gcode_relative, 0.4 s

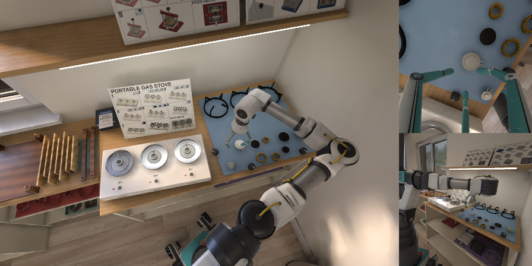R 359 -480 880, 0 1 -100, -86 52 0, 69, tips 0 -41 200, 36 20 200, -36 21 200. Base. Head -39 60. Camera 130 -53 1766, 38 -31 -87, -63 -77 0

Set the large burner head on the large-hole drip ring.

G91 G1 X-11.5 Y-21.6 Z-7.6 A0.1 B0.0 C0.6 S65.7
M100 (thumb) 0.0 0.6 0.0
M100 (index) -0.7 -0.2 0.0
M100 (middle) 1.3 -1.0 -1.0
